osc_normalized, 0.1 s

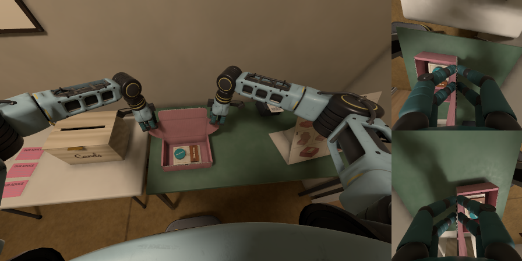R 520 -152 187, 2 10 -99, -98 18 0, 0, tips 19 -6 130, 19 6 131, -19 6 130, -19 -6 131. L 531 128 188, 1 -11 -99, 100 10 0, 0, tips 19 6 130, 19 -6 131, -19 -6 130, -19 6 130. Base. Head -8 55. Camera 127 -10 703, 56 -8 -82, -14 -99 0

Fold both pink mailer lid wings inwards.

[-0.019, 0.005, 0.001, 0.001, -0.011, -0.111, 1.00, 0.000, 0.000, 0.000, 0.000, 0.000, 0.000, 0.000, 0.000, 0.000, 0.000, 0.000, 0.000, -0.021, -0.004, 0.001, -0.002, -0.003, 0.112, 1.00, 0.000, 0.000, 0.000, 0.000, 0.000, 0.000, 0.000, 0.000, 0.000, 0.000, 0.000, 0.000, 0.000, 0.000, 0.000, 0.000, 0.000]
